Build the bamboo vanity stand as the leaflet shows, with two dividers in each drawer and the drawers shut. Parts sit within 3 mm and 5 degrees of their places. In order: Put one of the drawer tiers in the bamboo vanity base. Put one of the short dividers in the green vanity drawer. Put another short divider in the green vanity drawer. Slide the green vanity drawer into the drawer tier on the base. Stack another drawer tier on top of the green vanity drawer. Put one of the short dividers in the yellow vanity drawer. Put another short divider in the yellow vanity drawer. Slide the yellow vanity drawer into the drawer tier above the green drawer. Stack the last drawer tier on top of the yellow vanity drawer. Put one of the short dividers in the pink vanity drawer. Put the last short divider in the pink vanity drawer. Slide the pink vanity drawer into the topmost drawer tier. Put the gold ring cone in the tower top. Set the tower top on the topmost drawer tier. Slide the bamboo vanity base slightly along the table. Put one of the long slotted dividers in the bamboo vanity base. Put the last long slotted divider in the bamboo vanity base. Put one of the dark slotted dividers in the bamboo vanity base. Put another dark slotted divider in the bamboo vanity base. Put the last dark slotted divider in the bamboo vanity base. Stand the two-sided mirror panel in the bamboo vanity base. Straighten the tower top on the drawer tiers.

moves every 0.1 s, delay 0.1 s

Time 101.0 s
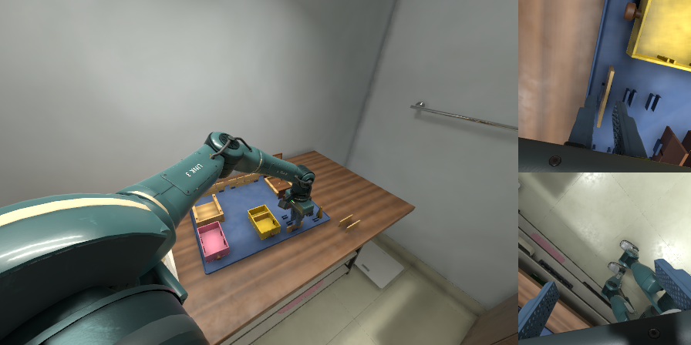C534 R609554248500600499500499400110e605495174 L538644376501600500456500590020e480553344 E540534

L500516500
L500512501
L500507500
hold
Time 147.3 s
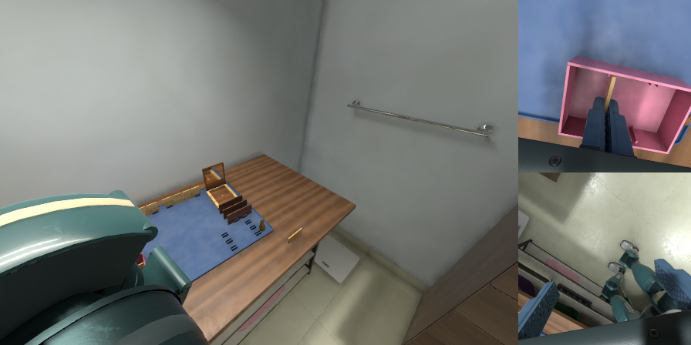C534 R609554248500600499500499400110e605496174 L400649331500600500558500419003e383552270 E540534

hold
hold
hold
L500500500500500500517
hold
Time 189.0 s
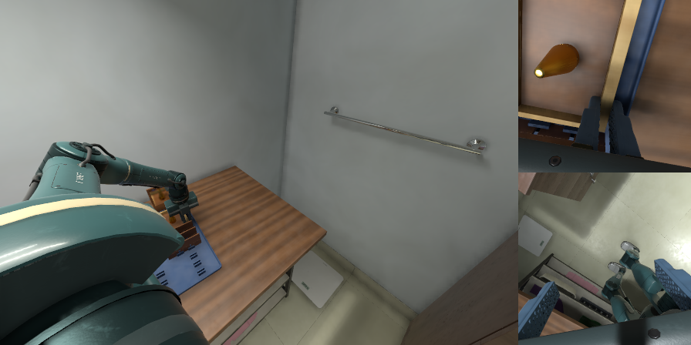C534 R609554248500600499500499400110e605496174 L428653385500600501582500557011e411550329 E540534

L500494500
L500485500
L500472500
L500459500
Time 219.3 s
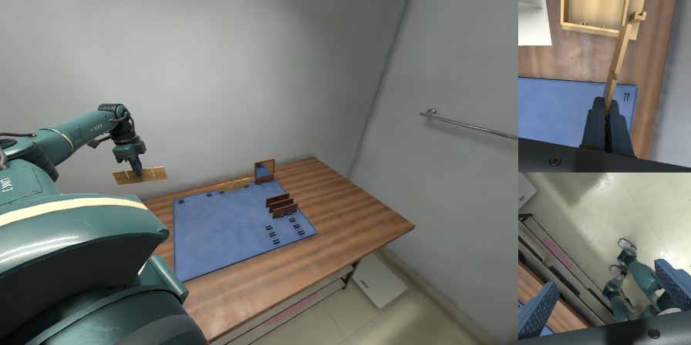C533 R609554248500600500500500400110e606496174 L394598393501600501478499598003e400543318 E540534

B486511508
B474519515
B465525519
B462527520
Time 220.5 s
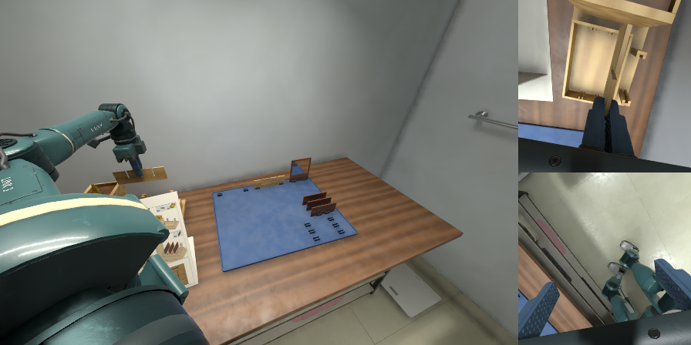C534 R609554248500600499500499400110e605496174 L394598392500600500478500598003e399543317 E540534

hold
hold
hold
hold
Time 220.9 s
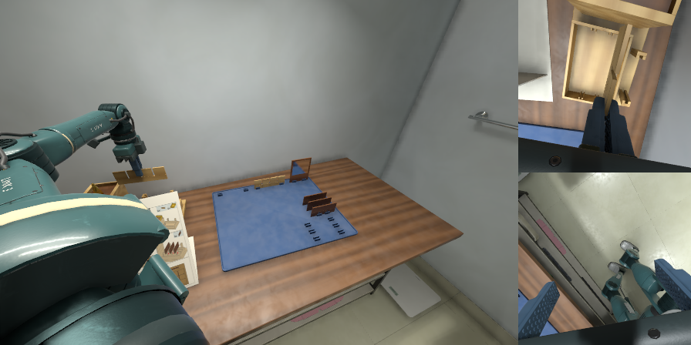C534 R609554248500600499500499400110e605496174 L394598392500600500478500598003e399543317 E540534

L500509500
L500519500
L500530500
L500538500
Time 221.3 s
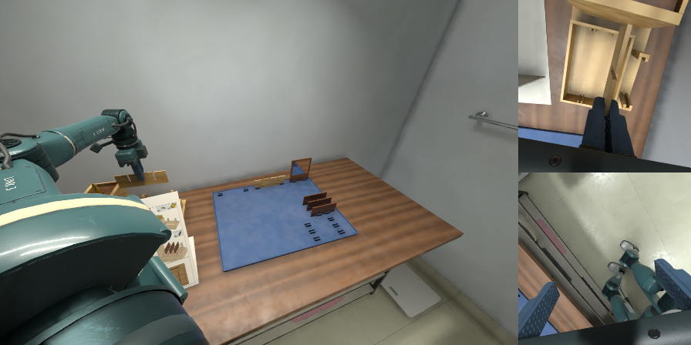C534 R609554248500600499500499400110e605496174 L394606392500600500478500598003e399543317 E540534

L499541499
L500541499
L500536499
L499530500
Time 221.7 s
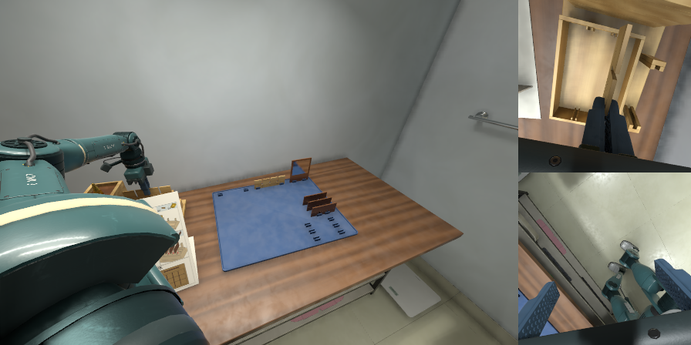C534 R609554248500600499500499400110e605496174 L394624392500600500478500598003e402545321 E540534

L499522500
L500514500
L500507500
hold
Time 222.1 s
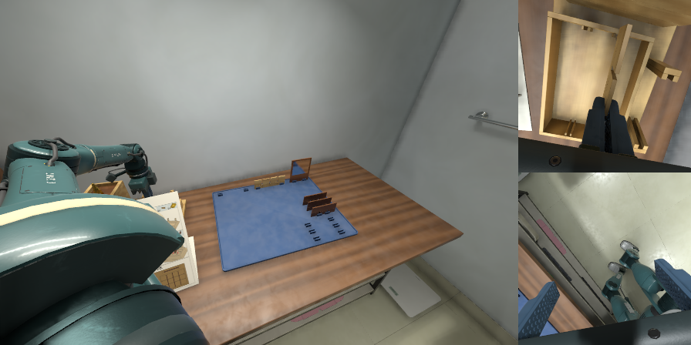C534 R609554248500600499500499400110e605496174 L394631392500600501479499598003e405546323 E540534

hold
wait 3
L501499500
hold
L501500500
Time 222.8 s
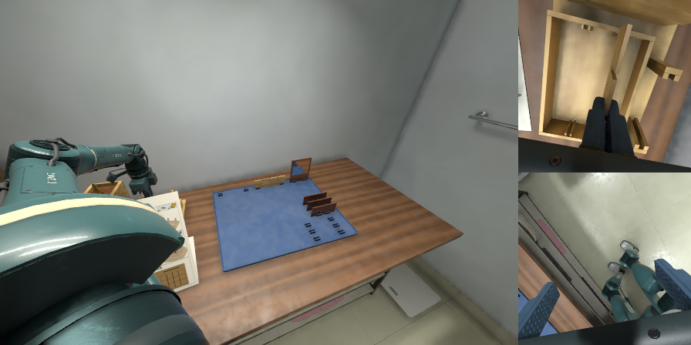C534 R609554248500600499500499400110e605496174 L394630392500600501478499598003e404546323 E540534

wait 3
L501501500
L502502500
L503503500
L503503500
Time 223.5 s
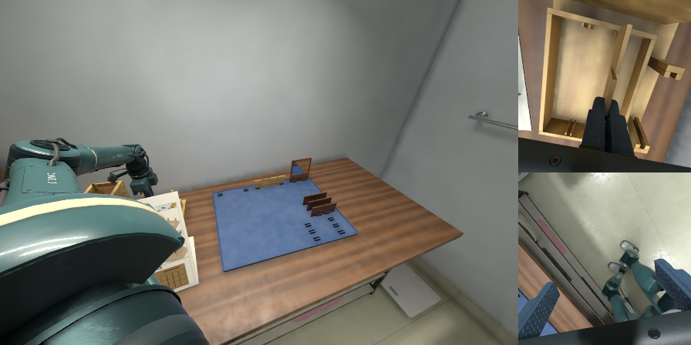C534 R609554248500600499500499400110e605496174 L395631392500600501479499598003e405547323 E540534

L502504500
L501505500
L500505500
L499505500
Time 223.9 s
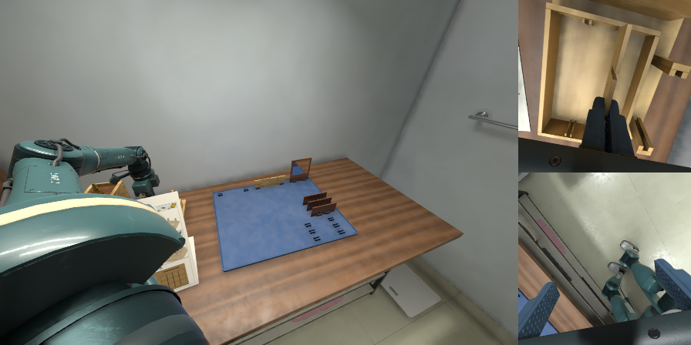C534 R609554248500600499500499400110e605496174 L396633392500600501479500598003e405547324 E540534

L500505500
L500506500
L500506500
L500505500
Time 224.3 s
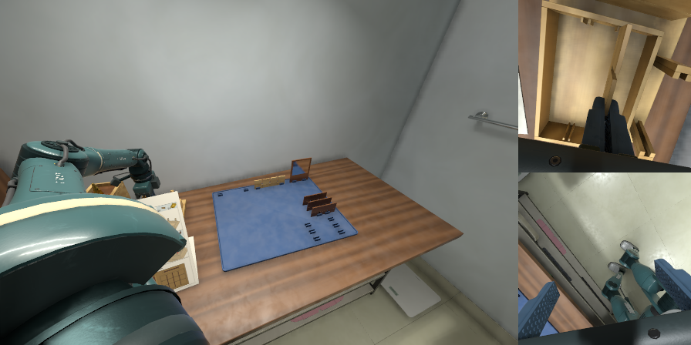C534 R609554248500600499500499400110e605496174 L395636392500600501478499598003e406548325 E540534

L500505500
L500505500
L500505500
L500505500
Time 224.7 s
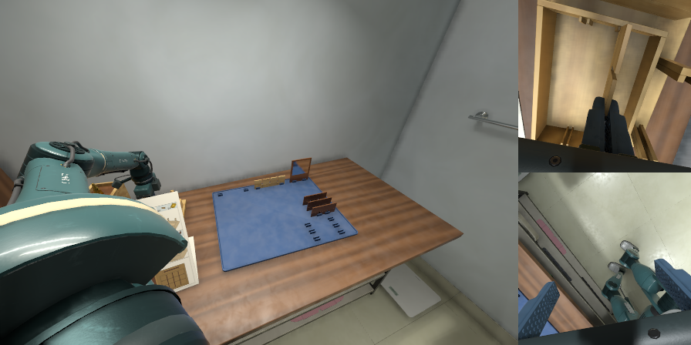C534 R609554248500600499500499400110e605496174 L395638392500600501479499598003e408549326 E540534

L500505500
L500505500
L500506500
L500506500
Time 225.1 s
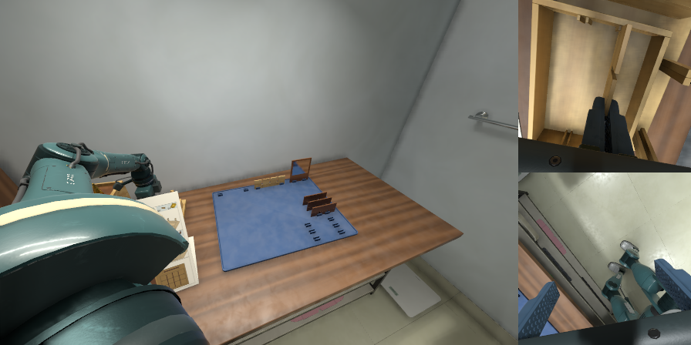C534 R609554248500600499500499400110e605496174 L395640392500600501479499598003e409550327 E540534

L500505500
L500505500
L500505500
L500505500
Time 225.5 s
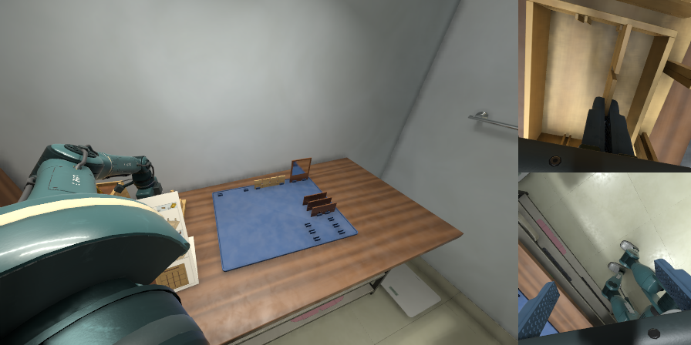C534 R609554248500600499500499400110e605496174 L395643392500600501479499598003e410551328 E540534

hold
L500500500
hold
hold
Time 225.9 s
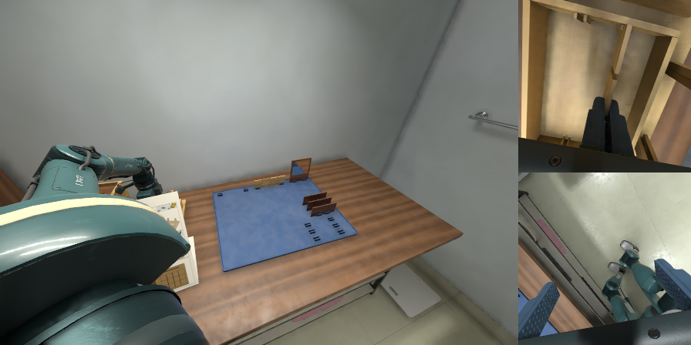C534 R609554248500600499500499400110e605496174 L395643392500600501479499598003e410551328 E540534

hold
hold
hold
L500500500500500500517
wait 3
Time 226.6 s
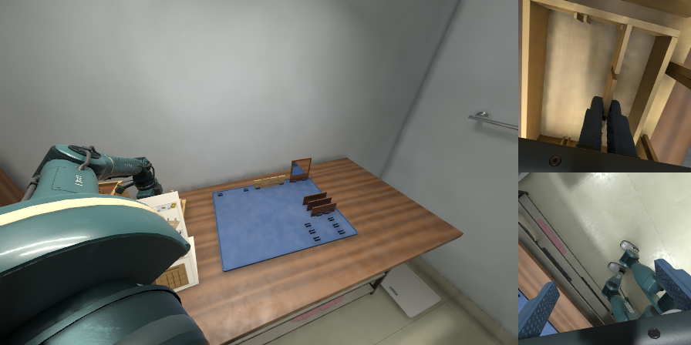C534 R609554248500600499500499400110e605496174 L395643392500600501479499598016e410551328 E540534

hold
L500493500
L501484501
L503472504500498500500
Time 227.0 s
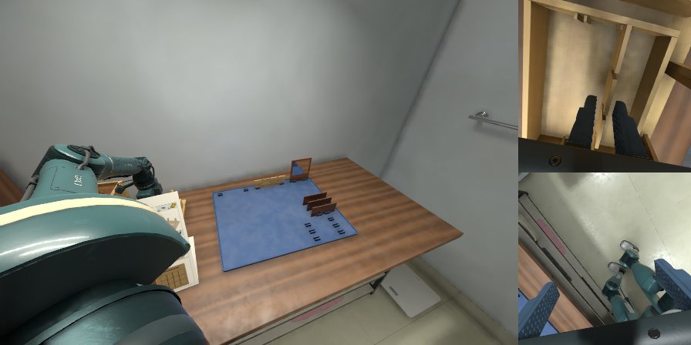C534 R609554248500600499500499400110e605496174 L395641392500600501479499598020e408550327 E540534

L507462508499495500500
L510455513500493500500
L512453515500492500500
L512453515500492500500
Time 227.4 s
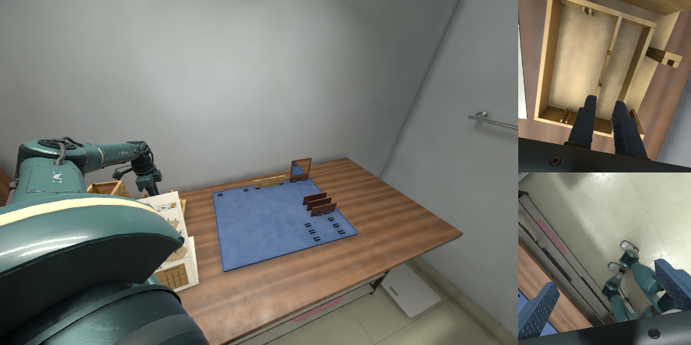C534 R609554248500600499500499400110e605496174 L399624397500600501471499596020e406546325 E540534

L512454515500492500500
L511460513499493500500
L509467511499494500500
L507476509500496500500
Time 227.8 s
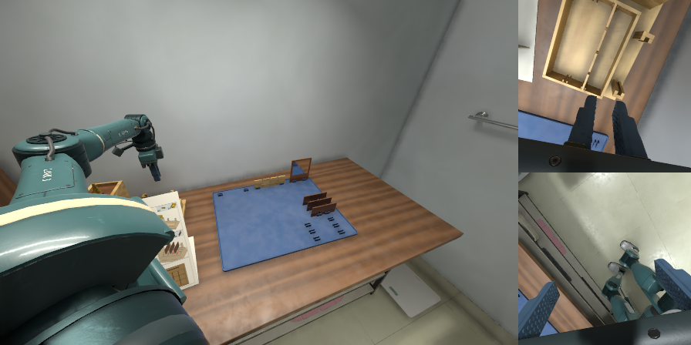C534 R609554248500600499500499400110e605496174 L404605402500600500460500592020e409544328 E540534

L504483506500497500500
L503491503
L501497501
hold
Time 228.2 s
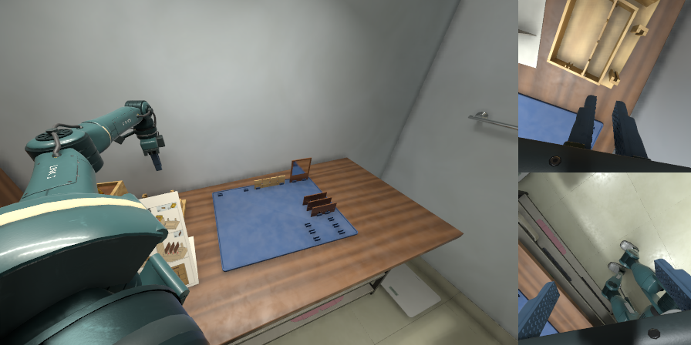C534 R609554248500600499500499400110e605496174 L405598405500600500457500590020e411544330 E540534

hold
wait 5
B501499499
B509494497
B520487493
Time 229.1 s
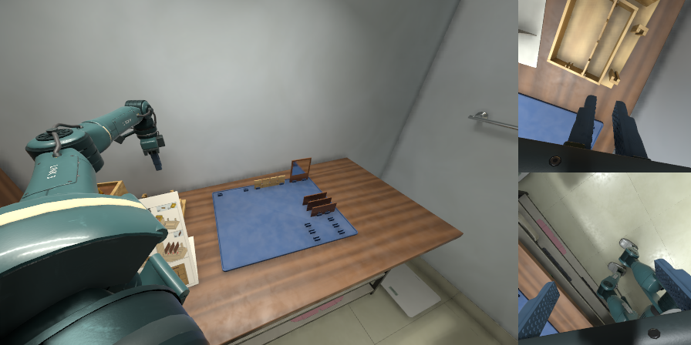C533 R609554248500600499500499400110e606496174 L406598405501600500457500590020e413544330 E540534

B532479489
B541473486
B546469484
L500500500 B546469484
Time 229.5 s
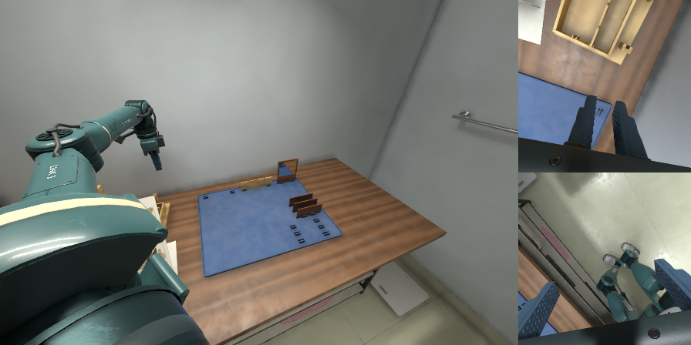C534 R609554248500600499500499400110e608496174 L405598405501600500457500590020e415544331 E540534

B543471485
B536476487
B527482490
B515490494
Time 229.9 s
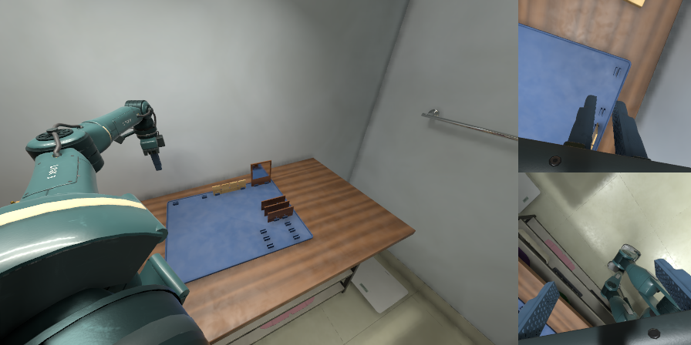C534 R609555248499600499500499400110e606496174 L405598405500600500457500590020e412544330 E540534

B507497497
B511498496
B525494492
B540489488
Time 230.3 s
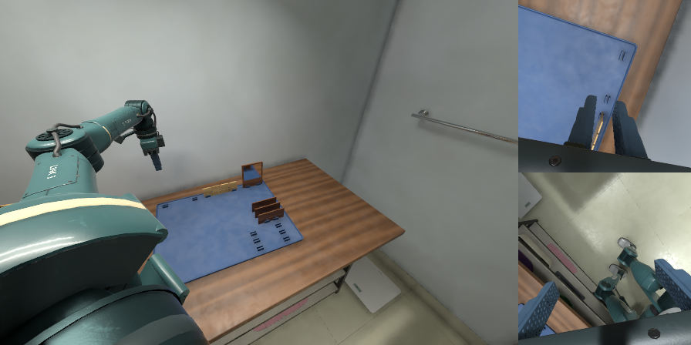C533 R609554248500600500500500400110e608496175 L406599405501600500457500590020e415544332 E540534

L505500502500500501500 B551486485
B555485483
B554485483
B548487485
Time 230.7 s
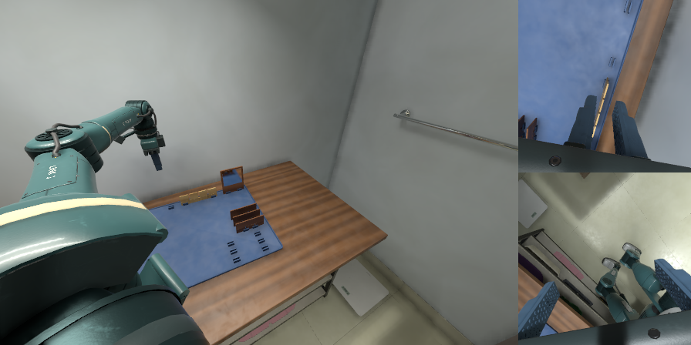C534 R609554248500600499500499400110e607496175 L405598405500600500457500590020e414544331 E540534

B539489488
B527493491
B512497496
hold
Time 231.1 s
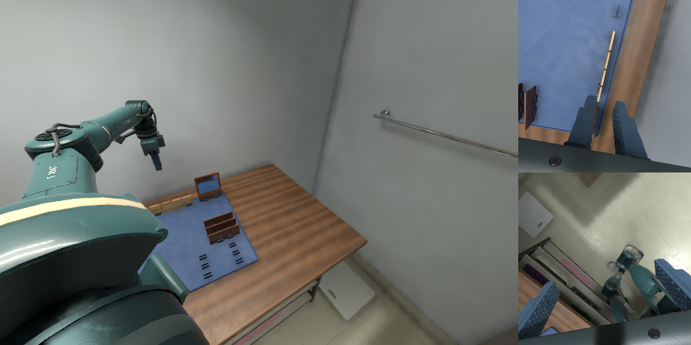C534 R609555248499600499500499400110e604496173 L405598404500600500457500590020e410544329 E540534

hold
hold
hold
L501500501
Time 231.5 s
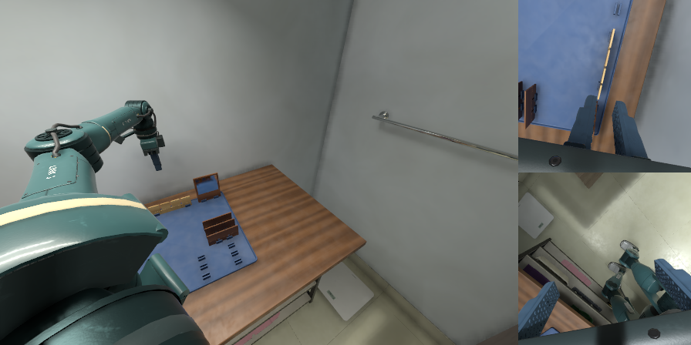C533 R609554248500600499500499400110e605496174 L405598405500600500456500590020e411544329 E540534

hold
hold
hold
hold
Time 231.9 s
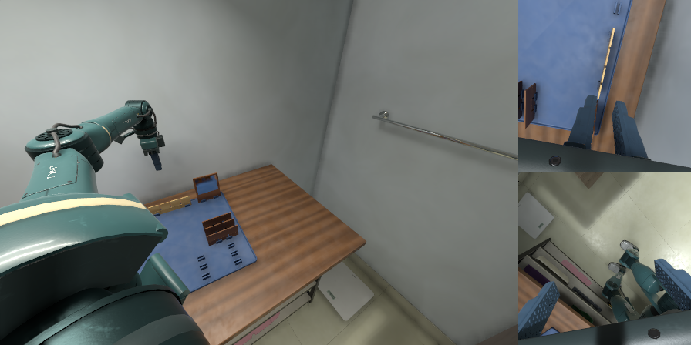C534 R609554248500600499500499400110e605496174 L405598405500600500457500590020e411544329 E540534

R500503500 L500503500
R500508500e500508500 L500508500e500508500
R500514500e500516500 L500514500e500516500
R500520500e500520500 L500520500e500520500
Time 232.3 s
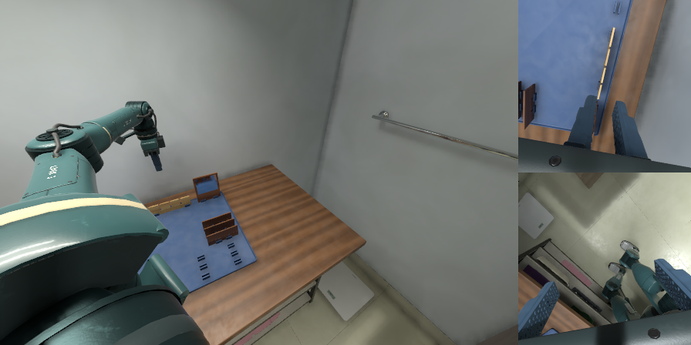C533 R609555248500600499500499400110e605497174 L405599405500600500457500590020e411545329 E540534

R500524500e501521500 L500524500e500521500
R500524500e501521500 L500524500e500521500
R500521500e500520500 L500521500e500520500
R500520500e500520500 L500519500e500520500
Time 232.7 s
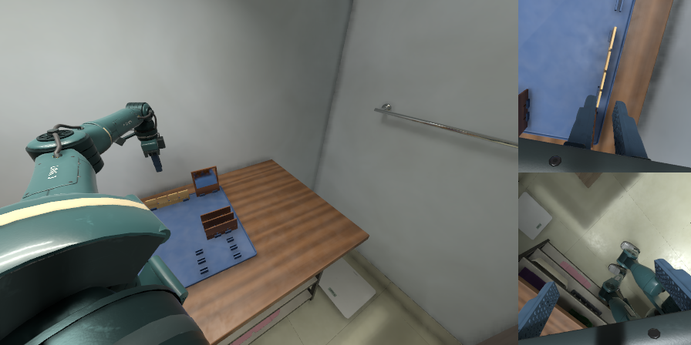C534 R609556248500600499500499400110e605496174 L405600405500600500457500590020e411544329 E540534

R500520500e500520500 L500519500e500520500
R500520500e500520500 L500520500e500519500
R500519500e500520500 L500520500e500520500
R500519500e499520500 L500520500e500520500
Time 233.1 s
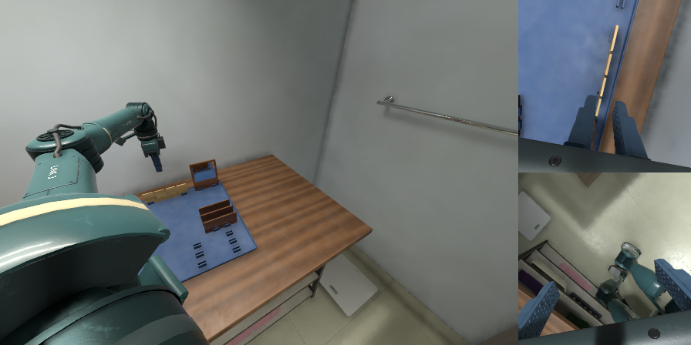C534 R609556248500600499500499400110e606498174 L405600405500600500457500590020e411545329 E540534

R500521500e500521500 L500522500e500521500
R500521500e500521500 L500521500e500521500
R500520500e500521500 L500520500e500521500
R500519500e500520500 L500519500e500521500
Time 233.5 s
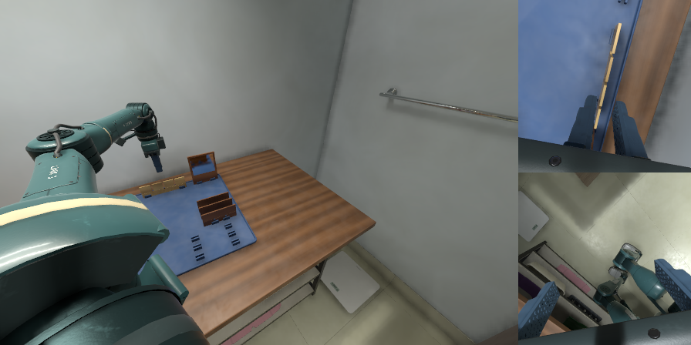C534 R609556248500600499500499400110e605498174 L405600405500600500457500590020e411545329 E540534

R500517500e499519500 L500517500e500519500
R500512500e498516500 L500512500e500516500
R500505500e499508500 Le500509500
hold
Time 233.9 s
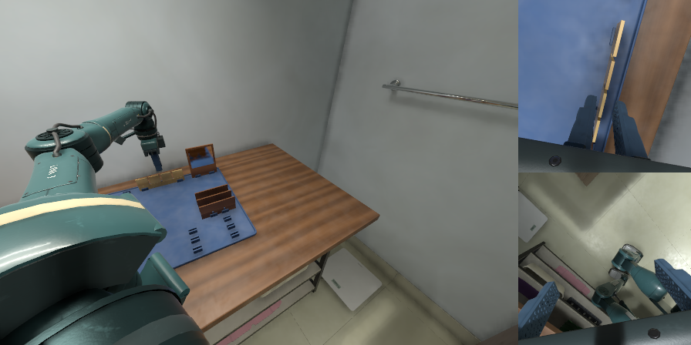C534 R609554248500600499500499400110e605496174 L405598405500600500457500590020e411544329 E540534

hold
hold
hold
L497504499
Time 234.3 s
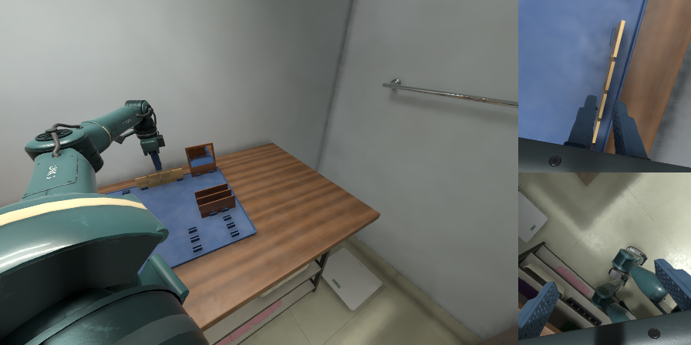C534 R609554248500600499500499400110e605496174 L405598405500600500456500590020e411544329 E540534

L495507498500499500500
L496508498
L499508499
hold
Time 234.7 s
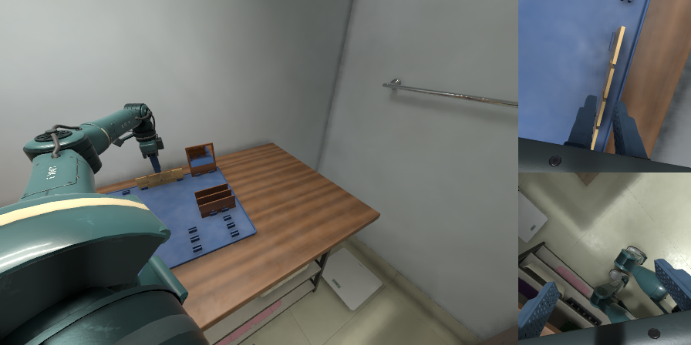C534 R609554248500600499500499400110e605496174 L404602404500600500456500590020e410544329 E540534

hold
hold
L500506500
L500513500
